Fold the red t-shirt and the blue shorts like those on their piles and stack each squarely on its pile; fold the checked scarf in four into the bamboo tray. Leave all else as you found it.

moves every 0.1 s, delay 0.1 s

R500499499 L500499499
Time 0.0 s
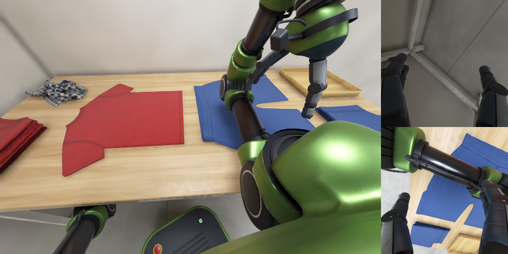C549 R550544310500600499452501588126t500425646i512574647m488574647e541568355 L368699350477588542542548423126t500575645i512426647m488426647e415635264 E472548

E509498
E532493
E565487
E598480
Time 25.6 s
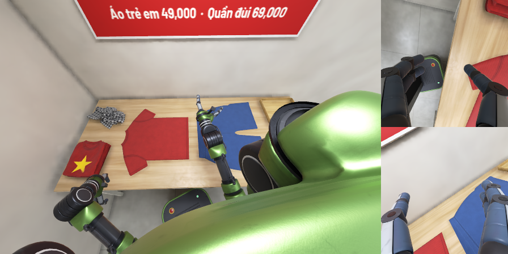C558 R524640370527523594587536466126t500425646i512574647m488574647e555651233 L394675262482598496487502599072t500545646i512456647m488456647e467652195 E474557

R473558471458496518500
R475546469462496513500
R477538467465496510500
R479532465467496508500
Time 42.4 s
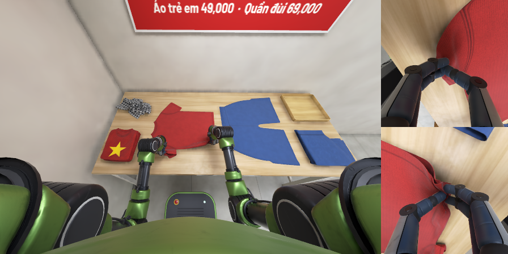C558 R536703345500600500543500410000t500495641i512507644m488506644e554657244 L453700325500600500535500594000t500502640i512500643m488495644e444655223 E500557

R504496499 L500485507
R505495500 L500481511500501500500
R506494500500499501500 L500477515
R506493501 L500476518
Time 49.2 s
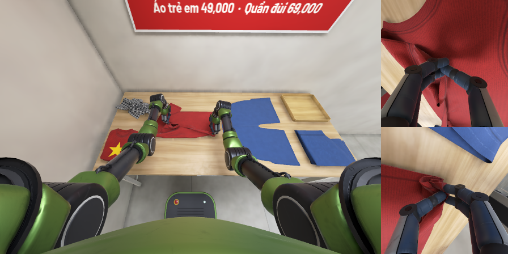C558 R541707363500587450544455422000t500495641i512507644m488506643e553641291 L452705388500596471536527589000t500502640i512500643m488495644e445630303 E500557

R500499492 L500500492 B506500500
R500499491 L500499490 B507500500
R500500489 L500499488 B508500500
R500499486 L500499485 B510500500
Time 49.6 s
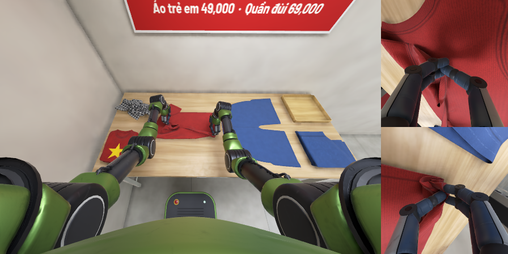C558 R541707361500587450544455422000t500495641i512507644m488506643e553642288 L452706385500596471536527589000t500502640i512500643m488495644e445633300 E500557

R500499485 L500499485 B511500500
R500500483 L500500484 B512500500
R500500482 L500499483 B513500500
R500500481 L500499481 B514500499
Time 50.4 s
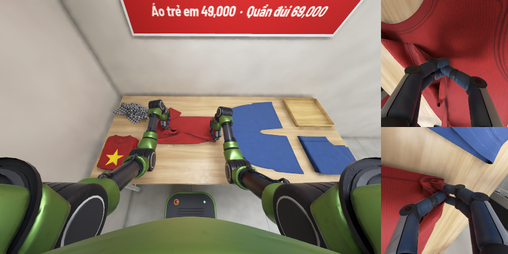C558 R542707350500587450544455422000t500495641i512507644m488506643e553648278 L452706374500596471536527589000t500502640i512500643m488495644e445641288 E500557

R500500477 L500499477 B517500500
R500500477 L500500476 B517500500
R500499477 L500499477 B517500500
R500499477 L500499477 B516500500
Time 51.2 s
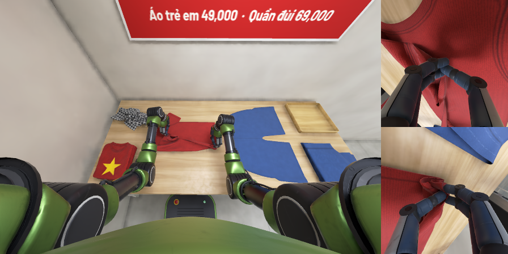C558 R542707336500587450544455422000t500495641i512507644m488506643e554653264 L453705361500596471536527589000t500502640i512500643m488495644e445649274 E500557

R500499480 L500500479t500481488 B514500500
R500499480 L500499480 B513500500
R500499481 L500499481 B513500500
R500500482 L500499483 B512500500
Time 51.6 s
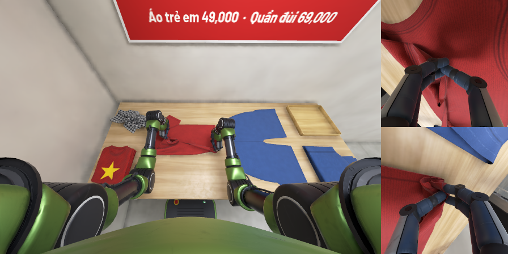C558 R542707330500587450544455422000t500495641i512507644m488506643e554655258 L453706354500596471536527589000t500502640i512500643m488495644e445651268 E500557

R500500485 L500500485 B510500500
R500500486 L500500486 B509500500
R501499487 L500499487 B508500500
R501499489 L500499489 B507500499
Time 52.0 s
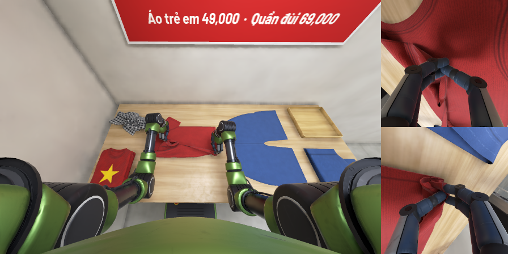C558 R542707325500587450544455422000t500495641i512507644m488506643e554655253 L453706350500596471536527589000t500502640i512500643m488495644e445653264 E500557

R500499491 L500499492 B505500499
R500500493 L500499493 B504500500
L500500494
B501500500
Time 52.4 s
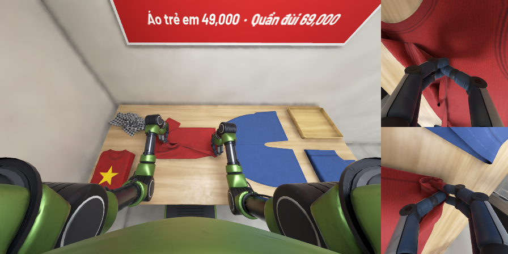C558 R542707323500587450544455422000t500495641i512507644m488506643e554656251 L453706347500596471536527589000t500502640i512500643m488495644e445654261 E500557

R500499498
hold
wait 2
R500497498 L500496498
R500494497499500500500 L500492497499500500500
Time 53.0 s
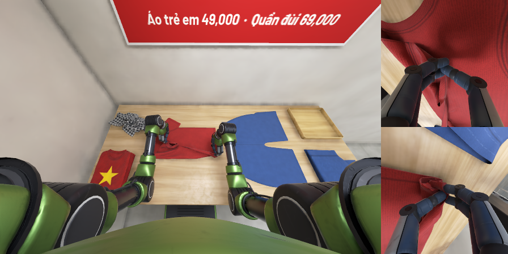C558 R542707322500587450544455422000t500495641i512507644m488506643e554656251 L453706347500596471536527589000t500502640i512500643m488495644e445654261 E500557

R500490495498499500500 L499486495
R500487494497499500500 L499480493498500500500
R500485492496498501500 L499475491498499500500
R500484491496498501500 L499472489497499500500
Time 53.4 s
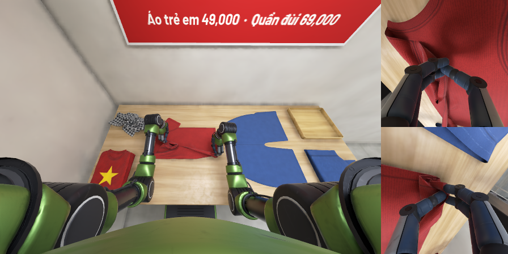C558 R542705321501586449544454423000t500495641i512507644m488506643e554656251 L453702346501595470536528589000t500502640i512500643m488495644e445654261 E500557

R501483490495498501500 L499471487
R501484489495498500500 L499472486497500500500
R501486489495499500500 L499473484
R501488489495499500500 L500473483498500500500
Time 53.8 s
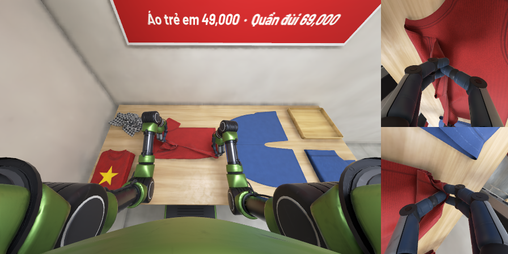C558 R542700319501583445546451427000t500495641i512507644m488506643e554656251 L452693342501595468536530589000t500502640i512500643m488495644e445654260 E500557

R501490489494500500500 L500474481
R501490488494500500500 L501475480
R501491488494500500500 L500476478
R501492487494500500500 L500477477
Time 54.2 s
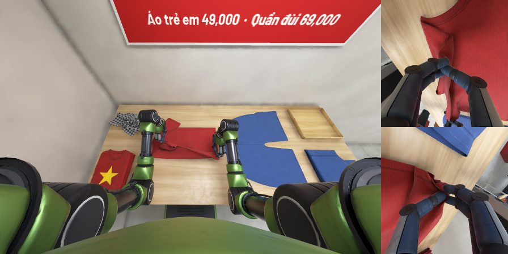C558 R542696315501580440547446430000t500495641i512507644m488506643e554656251 L452685337501594467536531588000t500502640i512500643m488495644e445655258 E500557

R501494487494500500500 L500479477499500500500
R501496488495500500500 L500482478
R501497491496500500500 L501485482
R501498493497500500500 L500489486
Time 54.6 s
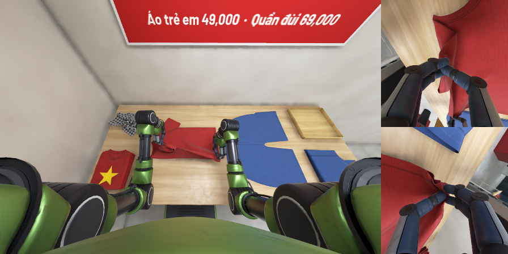C558 R543694311501576435547442433000t500495641i512507644m488506643e554656251 L453678330501594466536531588000t500502640i512500643m488495644e445655254 E500557

L500493491
hold
hold
hold
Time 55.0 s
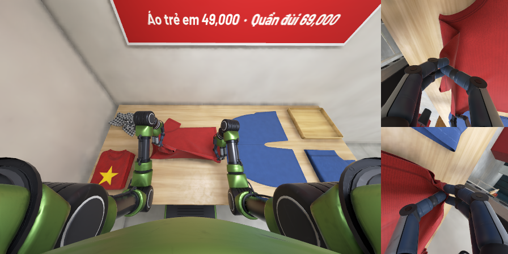C558 R543693310501574433547440435000t500495641i512507644m488506643e554656251 L453676327501594466536532588000t500502640i512500643m488495644e445656252 E500557

hold
hold
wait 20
R500501499499500500500 L500501499499500500500
R500502499498500500500 L500502499498500500500
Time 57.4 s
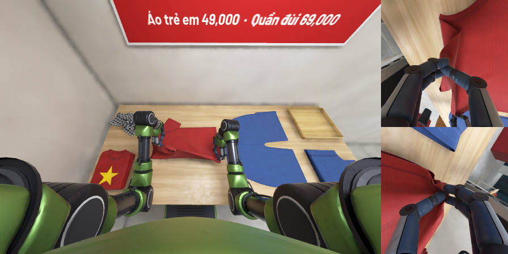C558 R543693310501574433547440435000t500495641i512507644m488506643e554656251 L453676326501594466536532588000t500502640i512500643m488496644e445656252 E500557

R500504499496500500500 L501504499497500500500
R500505500494500500500 L501506500495500500500
R500507500492500500500 L501509500494501500500
R500509501491500500500 L501511500492501500500
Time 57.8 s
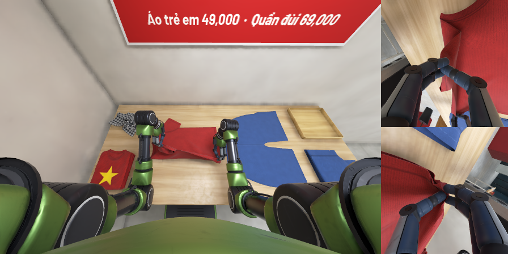C558 R543695310501571429547437438000t500495641i512507644m488506643e554656253 L453677326501592462536535586000t500502640i512500643m488496644e445655253 E500557

R499509501490499500500 L501512500492501499500
R499509500490499500500 L501513501491501499500
R499509501490500500500 L500514501491500499500
R500509501490500500500 L500515502491500500500
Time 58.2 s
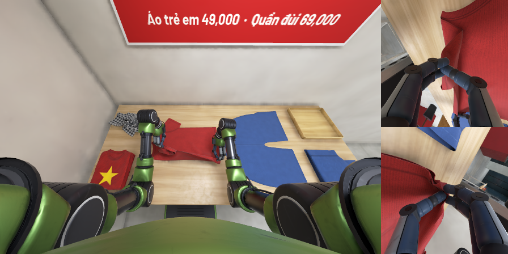C558 R543698310502563422547431445000t500495641i512507644m488506643e554655257 L453681327501588453537543582000t500502640i512500643m488496644e445655257 E500557

R500508502490500500500 L501515505491500500500
R500508503490500500500 L501515508491500500500
R499507505490500500500 L501516511490500500500
R499507506490500500500 L500516514490500500500
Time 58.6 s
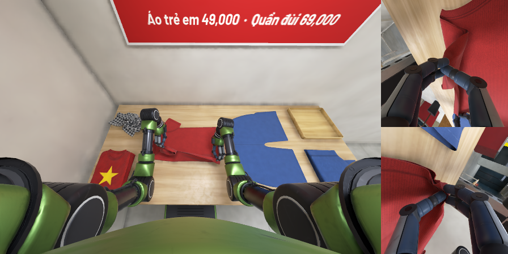C558 R543700311502553415547425454000t500495641i512507644m488506643e554654263 L453686328501583444537551577000t500502640i512500643m488496644e445654261 E500557

R499506507491500500500 L500516515491500500500
R500506506492500500500 L500515515492500499500
R500504505494500500500 L500512512494500499500
R500503504495500500500 L500509509495500500500
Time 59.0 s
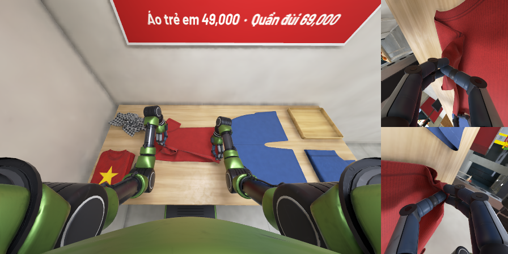C558 R542702313502544410547420462000t500495641i512506644m488506643e553651270 L453691333502577436537559571000t500502640i512500643m488496644e445651269 E500557

L500505505
hold
hold
hold
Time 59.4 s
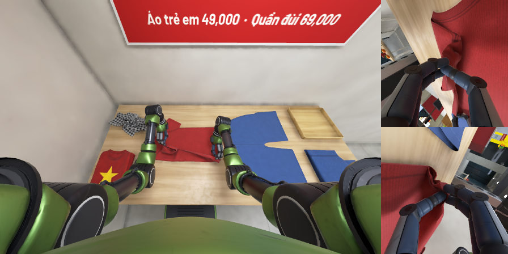C558 R542703314502541409547419465000t500495641i512506644m488506643e553650273 L453693335501574433537562569000t500501640i512500643m488496644e445650273 E500557

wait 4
R500500500 L500501501
R500500501 L500503503499500500500
R500501503499500499500 L500506507498500500500
R500501505 L500509510497500500500
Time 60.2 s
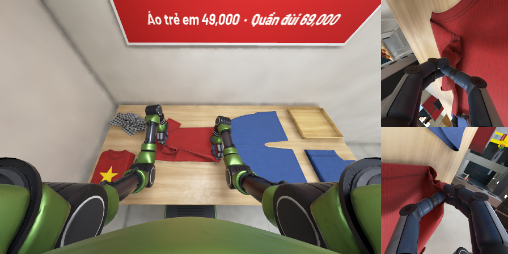C558 R542703314502541409547419465000t500495641i512506644m488506643e553650274 L453694336501574433537562569000t500501640i512500643m488496644e445649274 E500557

R500502506498500499500 L500511514497500499500
R500502508498500500500 L500513515497500499500
R500502508498500500500 L500514517497500499500
R500502508498500500500 L500515517496500500500
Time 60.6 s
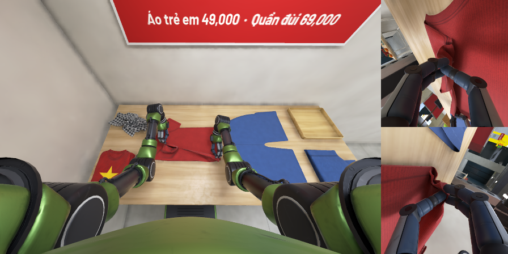C558 R542704316502539408546418466000t500495641i512506644m488506643e553649277 L453698340502571430538564566000t500501640i512500643m488496644e445647280 E500557

R500501509 L500514517
R500501509 L500513517497500500500
R500501508 L501512516
R500501507 L501511515498500500500
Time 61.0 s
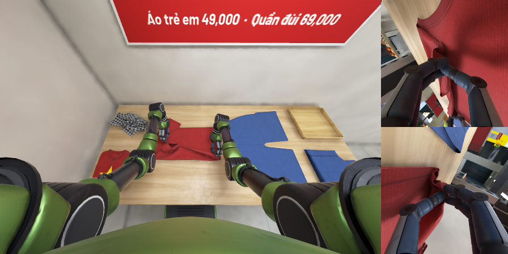C558 R542704320502537407546417468000t500495641i512506644m488506643e553646282 L453702345502568427538567564000t500501640i512500643m488496644e445642288 E500557

R500501505 L501509512
R500500504 L501506508
L500503504
hold
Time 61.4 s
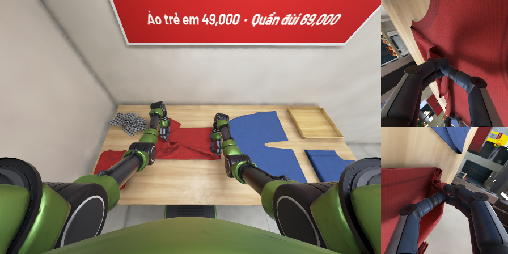C558 R542705321502537407546417468000t500495641i512506644m488506643e553645284 L454705349502567426538568562000t500501640i512500643m488496644e445637295 E500557

L500500500
hold
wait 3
R499499498 L500496497
R499498497 L501493495
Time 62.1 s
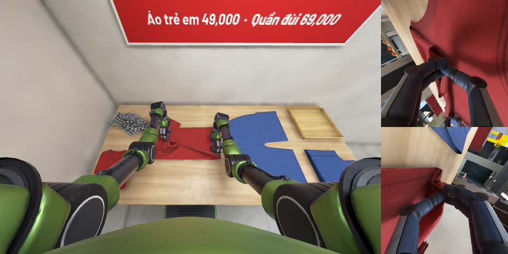C558 R542705322502538407546417468000t500495641i512506644m488506643e553645285 L454706350502567426538568563000t500501640i512500643m488496644e445637295 E500557

R498497495 L502489492
R498495494501500500500 L503486490501500500500
R498494493 L503484486
R498494491 L503482483501500500500
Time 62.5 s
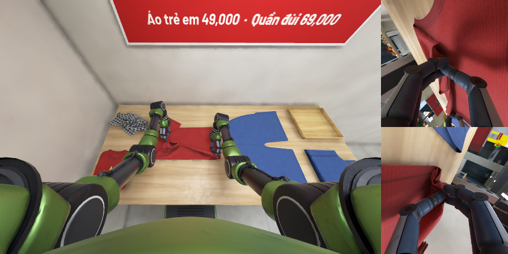C558 R542704320502538408546417467000t500495641i512506644m488506643e553645283 L454703348502568426538568563000t500501640i512500643m488496644e445639293 E500557

R498495490 L503482481501500500500
R498496490 L503483480501500500500
R498497490501500500500 L503486478501500500500
R498498489 L503488476502500500500
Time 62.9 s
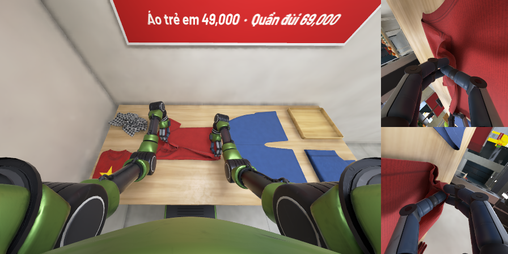C558 R541703318502539408546418467000t500495641i512506644m488506643e553647280 L455697342502569428538567564000t500501640i512500643m488496644e446643286 E500557

R498499487501500500500 L502490473
R498499487 L502491471502500500500
R499499488501500500500 L502493473502500500500
R499499491 L502496479
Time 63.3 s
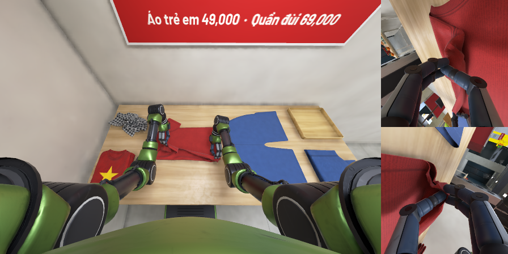C558 R540702314502539408546418466000t500495641i512506644m488506643e553649275 L456694334502571429538565566000t500501640i512500643m488496644e446648277 E500557

R499501496 L502503489499500500500
R499503501 L501511499496500500500
R500505505499500500500 L501517507494500500500
R500506508 L501521513494500500500
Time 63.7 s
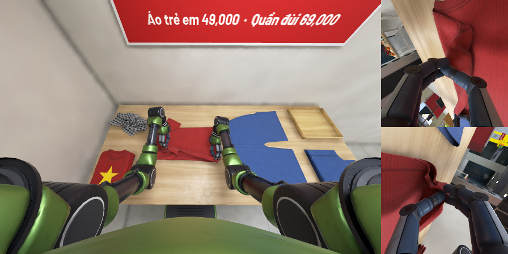C558 R540703314502540408546418465000t500495641i512506644m488506643e553650274 L457696331502570428538566565000t500501640i512500643m488496644e446650273 E500557

R500506509498500500500 L500521515494500500500
R500504510 L500518517495500500500
R500503510 L500514517495500500500
R500502510 L500511516496500500500
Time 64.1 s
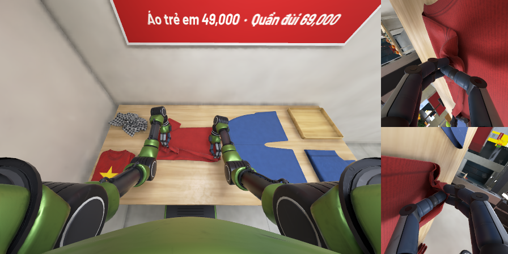C558 R540705316502538408546417467000t500495641i512506644m488506643e552648278 L457702336502564424538570560000t500501640i512500643m488496644e446646280 E500557

R500501509 L500508514497500500500
R500500507500500500500 L499506511498500500500
hold
hold
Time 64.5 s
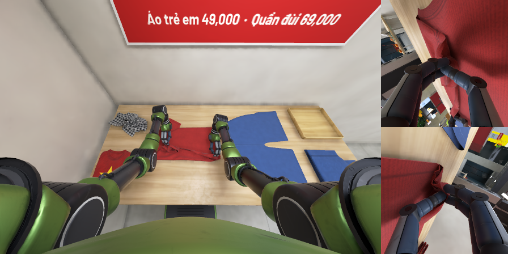C558 R540705319502538407546417467000t500495641i512506644m488506643e552646282 L457705341502561421538573557000t500501640i512500643m488496644e446641289 E500557

hold
hold
hold
hold
hold
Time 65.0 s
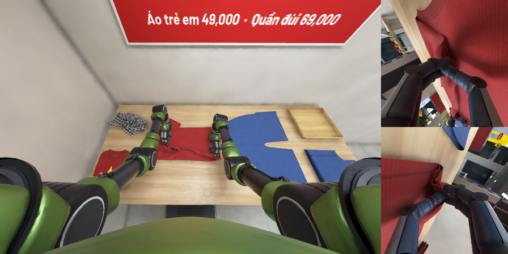C558 R540705320502538408546417467000t500495641i512506644m488506643e552646283 L457705341502561421538573557000t500501640i512500643m488496644e446641290 E500557

R501500501499500500500 L499500504501500500500
R502500502i500483491m500484492 L498500509
R503499503t500512493i500490495m500491495 L497500514t500490494i500507496m500511495
R503499504t500496501i500504500m500504501 L497500514t500507502i500491501m500495500
R502499504t500485505i500513503m500514503 L497499512t500519505i500481503m500484502
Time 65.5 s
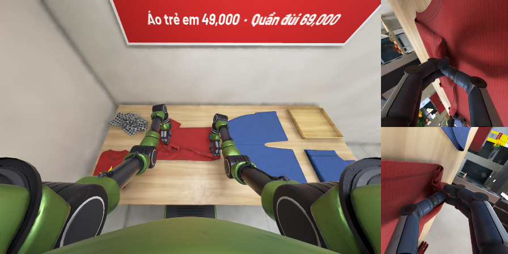C558 R540705321502537407546417468000t500495641i512507644m488506643e552645284 L456705344502562421538572558000t500501640i512499643m488496644e446639293 E500557

R501499504t500482505i500515503m500516503 L498499508t500522505i500481503m500482502
R500499503t500484504i500513502 L499498506t500519504m500484502
R500498503t500493501i500506501m500506501 L500498504t500508501m500493501
R500498503t500499500 Lt500501501m500498501
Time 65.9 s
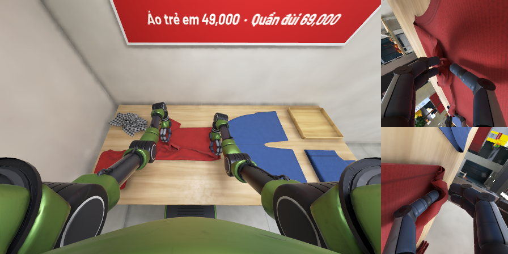C558 R541705322502537407546417468024t500479646i512520647m488520646e552644286 L455705347502562421538572558023t500521645i512481646m488480646e446636297 E500557

R500498504 L500498502t500499500m500501500
R500498505 L500498503
R500498507i500499500 L500497504
R500499509502500501500 L500497506
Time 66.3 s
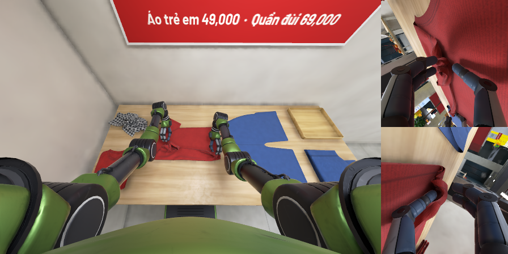C558 R541705324502537407546417468027t500477646i512522647m488522647e552643287 L455705348502562421538572558027t500523646i512479646m488478647e446634298 E500557

R500499512504500501500 L500497507
R500498514508500500500 L500496511502500500500
R500498516510500500500 L500495513504500500500
R499496518513500500500 L500492517508500500500
